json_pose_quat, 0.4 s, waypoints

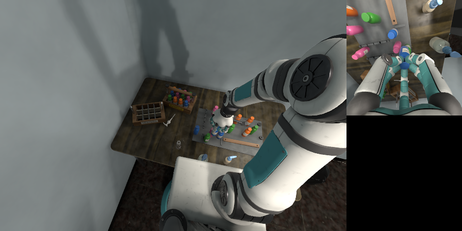R 408 25 211, 0 0 -100, -37 93 0, 18, tips 0 -16 147, 16 -5 147, 10 15 147, -10 14 146, -16 -5 146. Base. Camera 7 200 923, 51 10 -86, 20 -98 0
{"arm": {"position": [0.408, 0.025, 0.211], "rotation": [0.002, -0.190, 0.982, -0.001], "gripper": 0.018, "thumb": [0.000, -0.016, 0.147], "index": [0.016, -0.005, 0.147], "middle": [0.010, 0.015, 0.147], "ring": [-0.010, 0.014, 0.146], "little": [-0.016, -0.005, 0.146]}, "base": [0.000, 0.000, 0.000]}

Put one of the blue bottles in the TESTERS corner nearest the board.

{"arm": {"position": [0.431, 0.118, 0.241], "rotation": [0.000, -0.195, 0.981, 0.001], "gripper": 0.003, "thumb": [0.000, -0.002, 0.139], "index": [-0.002, 0.000, 0.136], "middle": [-0.001, -0.001, 0.136], "ring": [0.002, -0.001, 0.135], "little": [0.001, 0.000, 0.136]}}
